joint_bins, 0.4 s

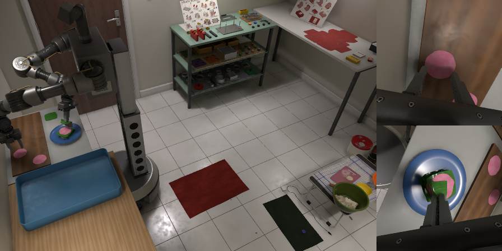R joints 83 -16 -127 133 -74 -52 105, 287 1 97, 30 29 -91, 64 64 41, 3. L joints 87 1 -127 62 -55 14 67, 597 98 67, 0 0 -100, -100 -2 0, 47. Torso joints 845. Base. Camera 184 1646 1376, -31 -67 -67, -91 42 1

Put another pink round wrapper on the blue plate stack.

121 138 133 116 138 128 100 14 126 127 127 125 129 128 127 110 128 128 128 128
